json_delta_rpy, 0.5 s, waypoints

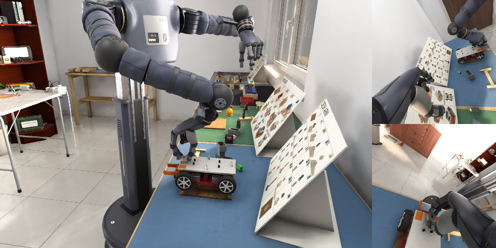R 476 -191 859, 0 0 -100, -94 -34 0, 17, tips 15 29 125, 24 61 125, 6 61 125, -10 43 55, -22 41 51. L 430 200 1103, 1 0 -100, -87 50 0, 46, tips 15 -5 124, 15 -88 125, 6 -44 74, -10 -40 66, -22 -39 60. Base. Camera 996 -686 1216, -68 66 -33, 70 72 0

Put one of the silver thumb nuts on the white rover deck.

{"right": {"position": {"x": 3.7, "y": 1.5, "z": -3.1}, "grip": 0.34, "thumb": {"thumb_x": 0.0, "thumb_y": -8.4, "thumb_z": 0.1}, "index": {"index_x": 0.2, "index_y": 10.9, "index_z": 0.3}, "middle": {"middle_x": 0.0, "middle_y": 10.6, "middle_z": 0.3}, "ring": {"ring_x": 0.0, "ring_y": -1.0, "ring_z": 2.0}, "little": {"little_x": 0.7, "little_y": -0.8, "little_z": 0.7}}, "left": {"position": {"x": 0.3, "y": 0.2, "z": 0.0}, "thumb": {"thumb_x": -0.2, "thumb_y": 0.7, "thumb_z": 0.0}, "middle": {"middle_x": 0.0, "middle_y": 0.0, "middle_z": -0.6}, "ring": {"ring_x": 0.0, "ring_y": 0.1, "ring_z": 0.0}, "little": {"little_x": 0.2, "little_y": -0.5, "little_z": -0.2}}}
